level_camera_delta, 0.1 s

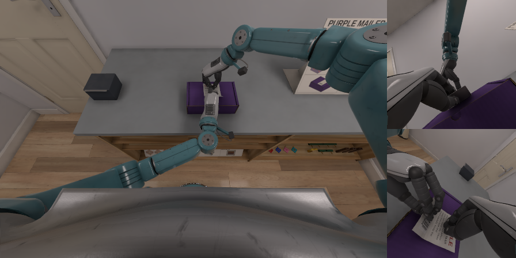R 81 440 438, 10 100 -1, -98 10 17, 0, tips 14 38 124, 22 46 124, 5 48 124. L 86 430 377, 15 52 84, 7 84 -54, 0, tips 15 -40 124, 21 -50 125, 4 -52 125. Base. Head 0 63. Camera 1278, 0 89 45, 100 0 0

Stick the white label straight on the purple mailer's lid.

R502512499500500499500t504525489i498490494m500494497 L500499500t501492498i499508497m500502499 B500500500
